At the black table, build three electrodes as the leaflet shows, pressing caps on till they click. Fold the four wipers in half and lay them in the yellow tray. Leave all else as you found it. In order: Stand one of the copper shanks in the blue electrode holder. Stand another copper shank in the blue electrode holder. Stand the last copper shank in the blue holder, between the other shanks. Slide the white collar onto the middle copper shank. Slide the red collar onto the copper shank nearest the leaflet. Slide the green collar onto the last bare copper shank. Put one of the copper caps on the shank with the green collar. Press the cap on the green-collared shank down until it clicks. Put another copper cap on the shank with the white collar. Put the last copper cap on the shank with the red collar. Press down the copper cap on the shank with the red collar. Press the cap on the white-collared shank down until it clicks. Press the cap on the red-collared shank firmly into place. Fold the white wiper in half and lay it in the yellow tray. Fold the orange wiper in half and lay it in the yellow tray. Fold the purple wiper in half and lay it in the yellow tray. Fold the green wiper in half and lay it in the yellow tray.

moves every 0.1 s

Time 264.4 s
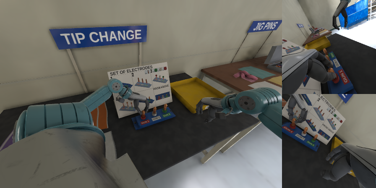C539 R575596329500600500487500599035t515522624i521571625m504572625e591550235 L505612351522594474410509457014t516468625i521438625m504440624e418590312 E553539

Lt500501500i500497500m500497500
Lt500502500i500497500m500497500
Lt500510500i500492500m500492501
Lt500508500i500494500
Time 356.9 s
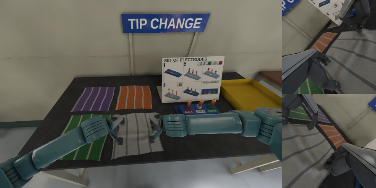C543 R519626321500600500467500594000t510545621i520542622m504554624e600567290 L473627318500600500478500403072t515497625i521409626m504409625e403596264 E500543

Rt505505498i500499499m500499500
Rt504498501i501504501m500502501
Rt503493502i501505502m500503501
Ri501504502
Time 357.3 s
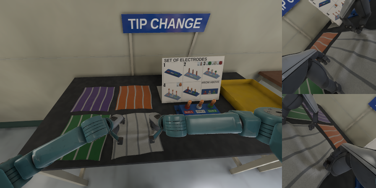C543 R519627321500600500467500594000t511543621i521546624m504556624e600567290 L473627318500600500478500403078t515500625i521407625m504407625e403596264 E500543

hold
Rt502495502i501504501m500500501
Rt501500502m500496501
Rt501494501i501515502m500504500
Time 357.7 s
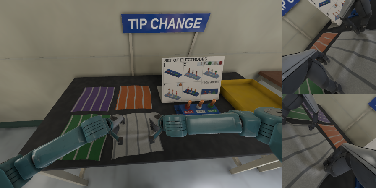C543 R519627320500600500467500594000t513537623i522549625m504557625e600567290 L473627318500600500478500403078t515500625i521407625m504407625e403596264 E500543

R500500501500501500500t501490501i501518501m500510500 L500500500500499500500
R500500501500502500500t501484500i501521501m500516500 L500500499500498500500
R500500500500503500500t501482500i499519499m500517500 L500500499500498500500
R500500500500503500500t501482500i498520499m500518500 L500500500500497500500
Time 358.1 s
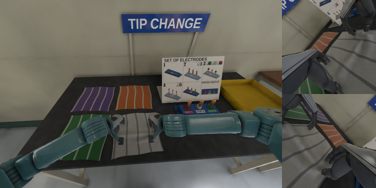C543 R519627321500600500469500595032t514523624i523569627m504570625e599568290 L473627318500600500480500402078t515500625i521407625m504407625e403596264 E500543

R500500501500503500500t501482500i498519499m500519500 L500500500500496500500
R500500501500503500500t500483500i499518499m500518500 L501500499500496500500
R500500501501504500500t500488500 L501500499501496500500
R500500501501505500500 L500500499501496500500
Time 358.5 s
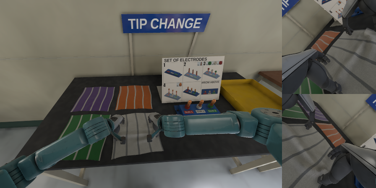C543 R519627321500600500474500597074t515503625i521592626m504592626e598569290 L473627318500600500485500401078t515500625i521407625m504407625e405597264 E500543

R500500501500505500500 L500500499500495500500
R500500501500504500500 L501500499500495500500
R500500501500504500500 L501501499500495500500
R500500501500504500500 L501500499500495500500
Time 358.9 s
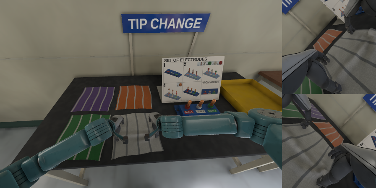C543 R519627321500600501480499598078t515500624i521593626m504593625e597570291 L473627317500600501492501400078t515500625i521407625m504407625e407599263 E500543

R500500501500504500500 L500500499500496500500
R500500501501504500500 L500500499500496500500
R500500500501505500500 L500500499500495500500
R500500500500505500500 L501500500501495500500
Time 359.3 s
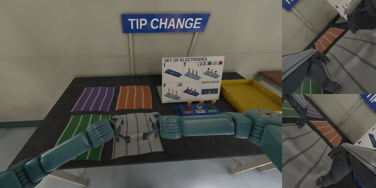C543 R519627322500600501487499599078t515500625i521593626m504593625e595571291 L473627317500600501499501400078t515500625i521407625m504407625e409600263 E500543

R500500501500504500500 L501500500501496500500
R500500501500503500500 L500500499500497500500
R500500500500502500500 L500500499500497500500
R500500500500502500500
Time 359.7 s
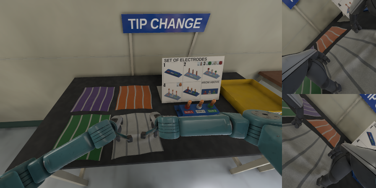C543 R519627322500600501492499600078t515500625i521593626m504593625e594572291 L474627317500600501504501400078t515500625i521407625m504407625e410601263 E500543

L500500500500499500500
R499501500 L500501500500499500500
R499503500e499498501 L500503500
R500504500 L500504500
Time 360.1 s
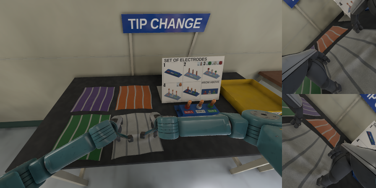C543 R519627322500600501493499600078t515500624i521593626m504593625e594572291 L474627317500600502506501400078t515500625i521407625m504407625e411601263 E500543

R500504500 L500504500
R501504500 L500504499
R500504500 L500504500
R500503500 L500503500
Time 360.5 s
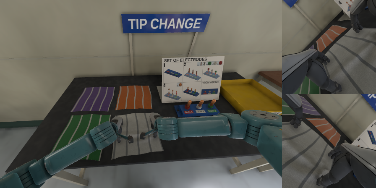C543 R519629322500600501493499600078t515500625i521593626m504593625e594572291 L474629317500600501506501400078t515500625i521407625m504407625e411601262 E500543

hold
hold
hold
R500503500 L500502500
R500505500 L500504500
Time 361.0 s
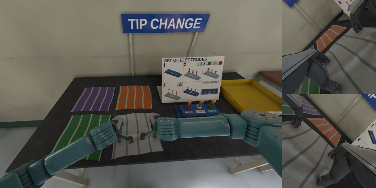C543 R519629322500600501493499600078t515500625i521593626m504593625e594573291 L474630317500600501506501400078t515500625i521407625m504407625e411602262 E500543

R500505500 L500505500
R500504500 L500504500
R500504500 L500504500
R500505500 L500505500
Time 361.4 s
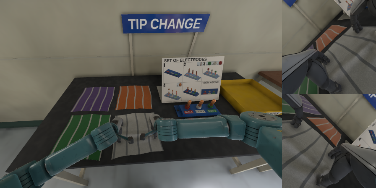C543 R519631323500600501493499600078t515500624i521593626m504593625e594573291 L474631317500600502506501400078t515500624i521407625m504407625e410602262 E500543

hold
Rt501501500 Lt501499500
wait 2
Lm501500501
Rm501501500 Lt501498500
Rt502501500
hold
Rt501504501i500498500m501497501 Lt501495500i500503500m500503500
Rt501510501i500493500m500491501 Lt500490500i500508500m500508500
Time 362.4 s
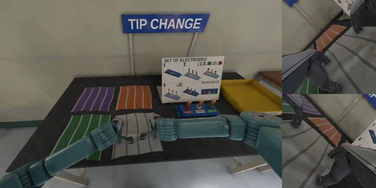C543 R519631323500600501493499600078t515500624i521592626m504593625e593573291 L474631317500600502507502400077t515500624i521409625m504407625e411602262 E500543

Rt501514501i500489500m500488501 Lt500486500i500512500m500512500
Rt500505500i500489500m500492500 Lt500497501i500512500m500504500
Rt501499500i500489500m500501500 Li500512500m500499500
Ri500488500 Lt501497501i500504500m500501500
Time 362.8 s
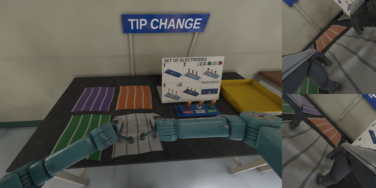C543 R519631323500600502493498600068t514502624i521579626m504589625e593573291 L474631317500600502506502400066t514497624i521422626m504410625e411602262 E500543

Rt501509501i500496500m500496500 Lt501480500i499507499m500506500
Rt502527499i500488498m501490499 Lt503464495i499516496m500512498
Rt503544493i499478494m501484498 Lt504452490i499524494m500516498
R501505501500501500500t504547490i499476493m501484497 Lt505454488i500521494m501516498
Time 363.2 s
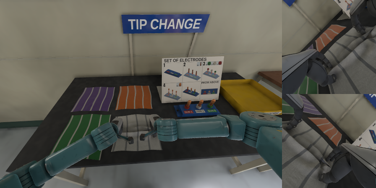C543 R518631322500600500493500600037t514518624i520562622m505578624e593574291 L474631317500600501506501400016t517463620i520441621m504423624e411602262 E500543

Rt505545487i499480493m500485497 Lt504468487i500519494m501517497
Rt504529488i500483495m500484497 Lt501485494i500514496m500516498
Rt502513495i500488497m500488499 Lt501491497i499511498m500511499
R501502499t501507498i500490499m500493501 Lt500495499i499509499m500504501
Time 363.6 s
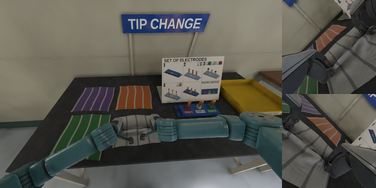C543 R519631323500600502494498600002t517541620i521555622m505561621e593574291 L474631317500600502506502400002t517457619i521443623m504438622e410602261 E500543

Rt500503500i500492500 Lt499500501i499507500
Rt500499501i500495500m500501502 Lt499503502i500504500m500499502
R500504499500500500500t500498501i500497500m500500501 Lt499504502i500503500
Rt500498501i500498500m500500501 Lt499505502i500502500
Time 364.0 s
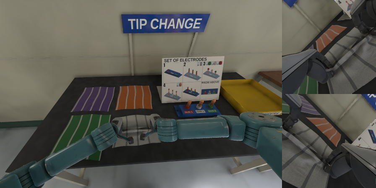C543 R519631323499600502494498600005t516538622i521553623m505561623e594574291 L474631317501600502506502400004t516461621i521445624m505438624e410602261 E500543

Rt500497501i500499501 Lt499504502i500501501
Rt500496502i500500501m500501501 Lt500504502i500500501m500499501
Rt500495502i500501501 L499504498500500501500t500503501
R501504498 Lt500503501m500500501
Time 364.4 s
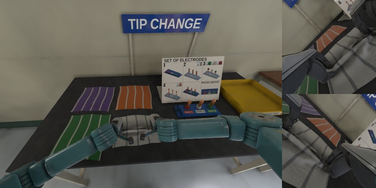C543 R519631323499600503494497600005t516537622i521553624m505561624e594574291 L474631317500600503506503400007t516463623i521445625m504437625e410602261 E500543

Rm500500501
R500504498500500499500
hold
Lt500504501
hold
Rt500495502 Li500499500
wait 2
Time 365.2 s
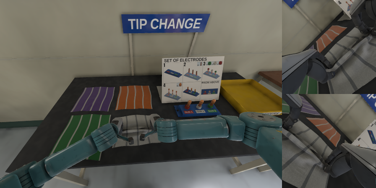C543 R519631323500600503494497600005t516537623i521553624m505561625e593574291 L474631317500600503506503400007t516463623i521445625m505437625e410602261 E500543

Rt499491502i501505502m499504501 Lt499508502i500495502m500496501
Rt499475504i501524505m499521504 L499504499t499524504i501477504m499480503
R501504499t499457502i501545502m500538502 Lt499542502i500457502m499464502
Rt500454499i500545500m500541500 Lt500546499i500457500m500461500
Rt501458495i499541492m501534496 Lt501543495i499461492m500468496
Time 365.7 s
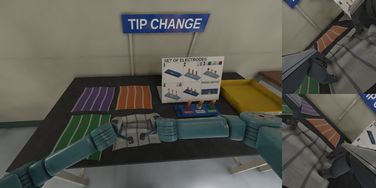C543 R519630324499600504494496600061t515516627i522591628m504594628e594573291 L474630318500600504507504400061t515483627i521409628m504406628e411602261 E500543

Rt501459490i499517495m500514497 Lt501542490m500486497
Rt501464489i500506498m500503499 Lt501537488i500489496m500496499
Rt501474489 Lt501525489i501498499m500502500
R500503498t500490496 Lt500503499i501501500m500504501
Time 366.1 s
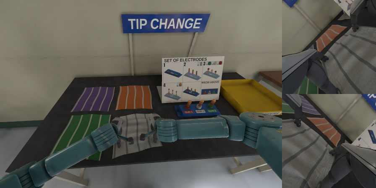C543 R519631323500600503494497600096t516474617i521606624m504610624e593574291 L474631317500600503506503400096t516527616i521395624m504390624e410602261 E500543

Rt500510504m500495501 Lt499488506m500505502
Rt499516507 Lt499484508m500505502
Rt499512505m500494501 Li500496499m500506502
Rm500493502 Lt500494502m501506501
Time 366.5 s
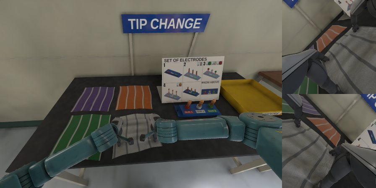C543 R519631323500600504494496600096t515483621i521606624m504609624e593574290 L474631317500600503506503400096t515517621i521398625m504391625e410602261 E500543

Rt500506502 Lt500494502m501507501
Rt500506502m500493502 Li500498499
Rt500506502 Lt501494502m500507501
Rt500506502m500493501 Lm500507501
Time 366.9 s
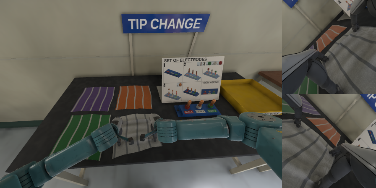C543 R519631323500600503494497600096t515485622i521606624m504608625e593574291 L474631317500600503506503400096t515515622i521397625m504392625e410602261 E500543

R501503499498500500500t500506502m500493501 L500503499498500500500t501494502
Rt500507502 Lt501494502m500507501
Rm500493501
hold
